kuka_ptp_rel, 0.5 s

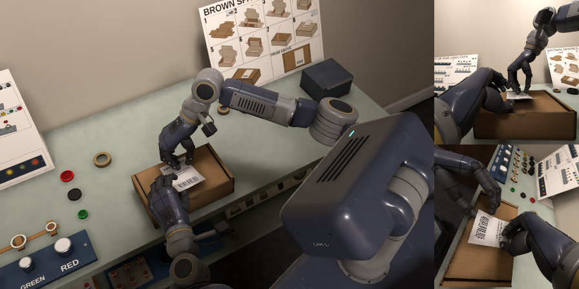R joints 9 81 -70 58 90 -78 -28, 553 36 884, -11 -11 -99, 26 96 -13, 12, tips 15 33 124, 21 61 126, 4 60 125, -13 61 122, -27 63 109. L joints 89 32 -125 124 -46 -36 101, 480 82 900, 71 -49 -51, -68 -29 -67, 27, tips 15 -26 124, 21 -68 125, 4 -68 125, -13 -68 121, -28 -70 109. Torso joints 466. Base. Camera -99 283 1758, 57 -31 -76, -50 -87 -2

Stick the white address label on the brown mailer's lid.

R: PTP_REL {A1 -0.03, A2 -0.06, A3 -0.02, A4 -0.11, A5 -0.01, A6 0.05, A7 -0.10}
R: GRIP(18.8)
R: SET_middle({middle_x -0.2, middle_y 1.2, middle_z -0.9})
L: PTP_REL {A1 0.15, A2 15.19, A3 -0.44, A4 4.40, A5 1.05, A6 -0.63, A7 9.28}
